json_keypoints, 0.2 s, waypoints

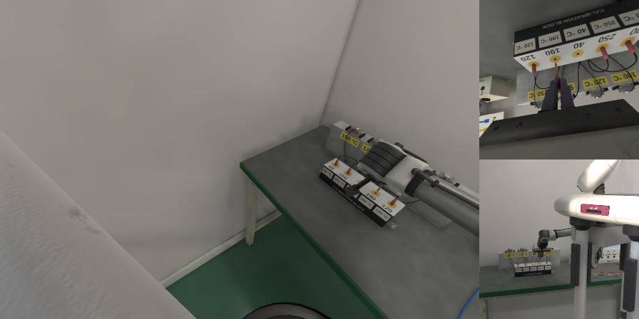R 787 -88 136, 64 -26 -72, 39 92 1, 7. Base. Camera 238 46 578, 60 41 -69, 56 -83 0
{"arm": {"points": [709.5, -56.3, 222.8, 781.3, -100.4, 136.2, 791.8, -75.3, 136.4]}, "base": [0.0, 0.0, 0.000]}

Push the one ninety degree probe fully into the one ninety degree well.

{"arm": {"points": [710.0, -55.2, 213.0, 783.0, -96.0, 126.4, 790.7, -77.5, 126.5]}, "base": [0.0, -1.0, 0.000]}
